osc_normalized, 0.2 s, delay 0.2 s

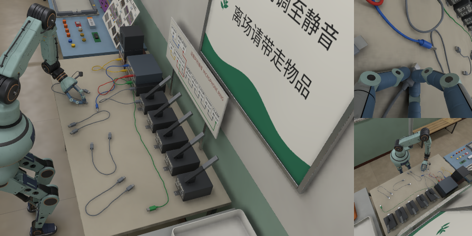R 334 168 17, 54 -64 -55, -50 -76 41, 7, tips 0 -13 145, 5 3 142, -12 10 146. Base. Camera 128 -1348 1358, 34 64 -69, 93 -36 13

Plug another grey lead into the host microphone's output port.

[0.034, -0.035, 0.245, -0.004, -0.015, 0.071, 1.00, 0.000, -0.028, 0.015, 0.031, 0.026, 0.019, -0.040, 0.003, 0.021, 0.000, 0.000, 0.000]
